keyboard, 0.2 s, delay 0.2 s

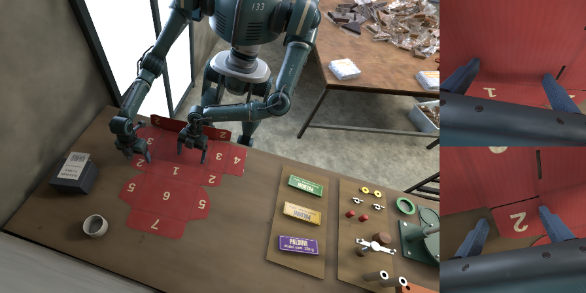R -290 859 513, 6 100 -1, 97 -6 -22, 80. L -70 861 529, -12 95 -28, 92 0 -38, 100. Base. Camera 878, 5 83 56, 100 -6 0

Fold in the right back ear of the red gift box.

R> d4 s1 x1
